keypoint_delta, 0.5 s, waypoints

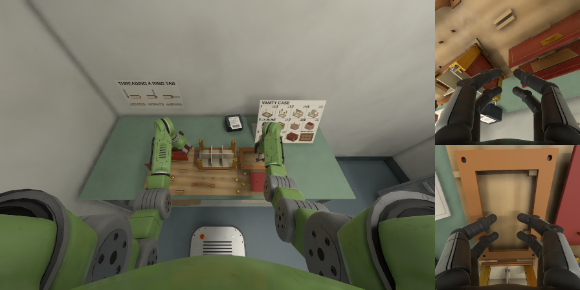R 267 808 461, 0 100 -1, 0 -1 -100, 34, tips 18 -25 146, 18 25 147, -18 25 146, -18 -25 146. L -191 719 460, 16 97 20, -85 3 53, 19, tips 19 17 147, 18 -17 146, -18 -17 146, -18 18 146. Base. Head 0 56. Camera 873, 0 83 56, 100 0 0

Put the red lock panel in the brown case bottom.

R500500500500500499500500499t500500500i500501500m500500500r500500500 L356512525552500468496500432t500500500i500500500m500500500r500500500 B500501500 E501500
